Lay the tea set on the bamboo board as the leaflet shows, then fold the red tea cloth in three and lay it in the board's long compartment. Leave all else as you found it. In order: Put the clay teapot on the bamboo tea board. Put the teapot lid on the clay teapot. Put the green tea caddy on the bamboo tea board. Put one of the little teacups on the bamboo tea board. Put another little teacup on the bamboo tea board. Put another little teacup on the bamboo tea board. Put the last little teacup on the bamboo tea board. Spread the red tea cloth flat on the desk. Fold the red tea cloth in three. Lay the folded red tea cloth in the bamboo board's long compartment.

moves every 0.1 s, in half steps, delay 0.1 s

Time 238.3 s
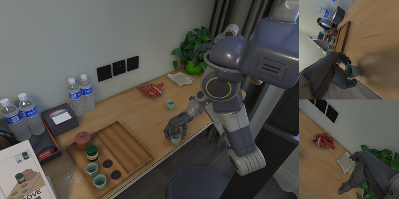C537 R588621508500600499428501569096t515488623i521606624m504606625r487607622l472604602e663622476 L541670400501594466600500502052t515488624i524420625m506420625r490460566l479460559e589630342

Lt500496500i500505500m500505500
Lt500496500i500505500m500505500
Lt500496500i500505500m500505500
Lt500499500i500505500m500505500
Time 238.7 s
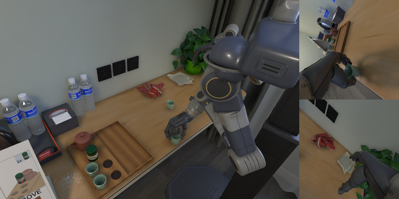C537 R588621508500600499428501569096t515488623i521606624m504606625r487607622l472604602e663622476 L541670400501594466600500502043t515484624i524426625m506426625r490460566l479460559e589630342

Lt500495499i500502499m500502499
Lt501483497i499506499m500505498r500499498l500500498
Lt502472493i499510497m500510496r500500497
L499498498t503471492i499513497m500512496l501500497
L499482498t502472492i498516496m500515495r500500497e512496505
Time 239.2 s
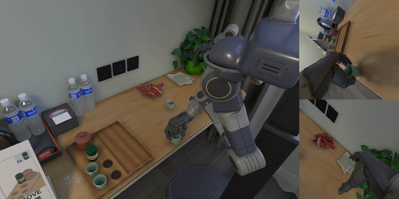C537 R588621508500600499428501569096t515488623i521606624m504606625r487607622l472604602e663622476 L541670400501594466600500502038t515481624i524428625m506427625r490460564l478460558e589630342

L494464497500502500500r500500497l501499498e521492509
L469456496500508500500r500500497l500500498e507498510
L439460496500516500500r500500497l500500498e488508507
L415476493500524500500e482512505
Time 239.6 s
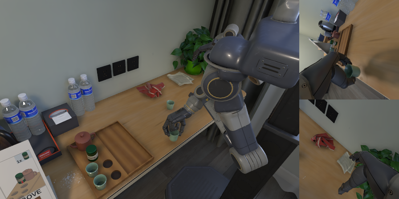C537 R588621508500600499428501569096t515488623i521606624m504606625r487607622l472604602e663621476 L537663399499594466600500498037t515481624i524428625m506428625r490460561l479460555e591629344

L400492492500530500500m500514496r500499497l500499498e487510505
L394498488500532500500
L393498482501532502500
L395498476503534501500r500499499l500499498
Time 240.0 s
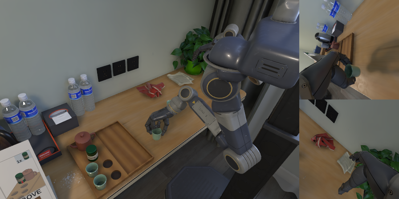C537 R587621508500600499428501569096t515488623i521606624m504606625r487607622l472604602e663622476 L514661398492594466597499476037t515481624i524428625m506428625r490459558l478459552e588632346

L397500468503536501500
L402500459501538502500
L404500451501538502500t503472492r500499499
L411500443501538502500
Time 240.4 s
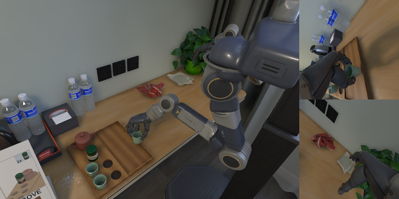C537 R588621508500600499428501569096t515488623i521606624m504606625r487607622l472604602e663622476 L492661391484594470587499450037t515481624i524428625m506428625r490459557l478458551e585634351

L419500437501540502500
L429498429500540500500
L436498423500538500500
L446500427501536502500
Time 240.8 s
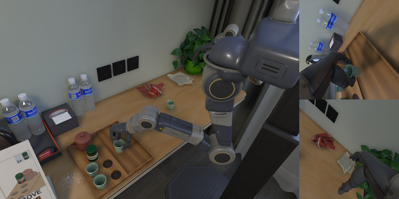C537 R587621508500600499428501569096t515488623i521606624m504606625r487607622l472604602e663622476 L474661377476594476569499428037t515481624i524428625m506428625r490458556l478458551e575638358

L456504435501530502500
L472508451501522502500
L484512470498514501500
L495510487498506501500
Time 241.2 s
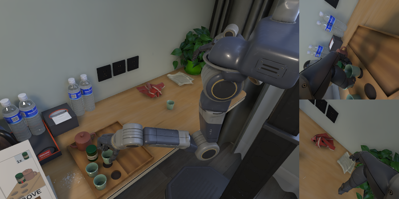C537 R587621508500600499428501569096t515488623i521606624m504606625r487607622l472604602e663622476 L465662364471594482553501415037t515481624i524428625m506428625r490458556l478458551e561641364

hold
hold
L500498500
L500500500
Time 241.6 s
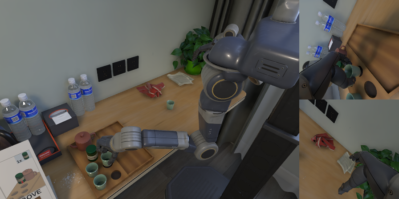C537 R587621508500600499428501569096t515488623i521606624m504606625r487607622l472604602e663622476 L465663364470594482552500415037t515481624i524428625m506428625r490458556l478458551e560641364

L502510499
L502518499
L502522499
L502522499
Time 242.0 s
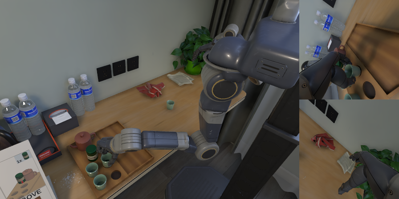C537 R587621508500600499428501569096t515488623i521606624m504606625r487607622l472604602e663622476 L465666364470594482552500415037t515481624i524428625m506428625r490458556l478458551e561641364

hold
L502504499
hold
hold
Lt501486498i499508499m500507498
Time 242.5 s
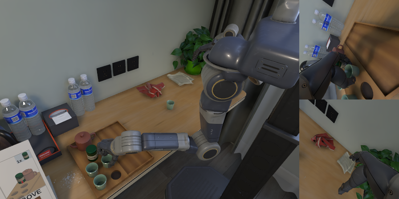C537 R587621508500600499428501569096t515488623i521606624m504606625r487607622l472604602e663622476 L465668364470594482552500415037t515481624i523428625m506428625r490458556l478458551e562641364

Lt501500500i500501500m500501500
Lt500501500i500499500m500499500
Lt500502500i500497500m500497500
Lt500503500i500496500m500496500
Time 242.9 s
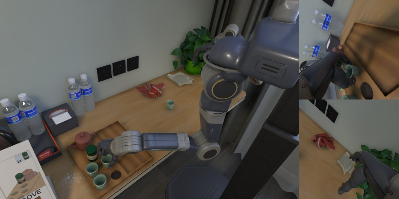C537 R587621508500600499428501569096t515488623i521606624m504606625r487607622l472604602e663622476 L465668364470594482552500415041t515483624i524427625m506427625r490458556l478458551e562641364

Lt500507500i500492500m500492500r500501502l500501501
Lt500509500i500490500m500490500r500503503l501502505
Lt500506500r500501506l500501504
Lr500500504l501502504
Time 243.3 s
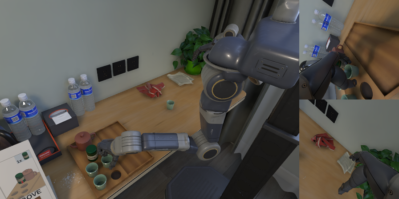C537 R587621508500600499428501569096t515488623i521606624m504606625r487607622l472604602e663622476 L465669364471594482552500415058t515491624i524417625m506417625r490460559l478460554e562641364

Lr500501503l501501504
L502488499r500500502l501501504
L505472502r500500502
L514460513501504497500r500500502
